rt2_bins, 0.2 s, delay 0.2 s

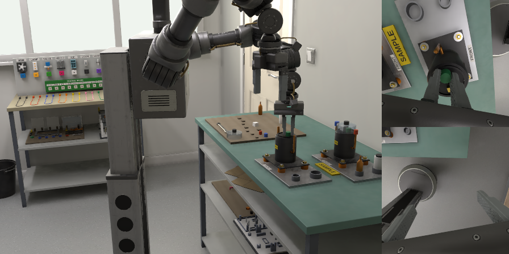R 386 -302 393, 0 0 -100, 50 -87 0, 110. L 517 78 155, 1 0 -100, -98 20 -1, 18. Base. Camera 202 -1598 666, -4 96 -28, 100 3 -3

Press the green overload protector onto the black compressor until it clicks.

0 128 128 128 128 128 128 0 128 128 126 128 128 128 233 128 128 128
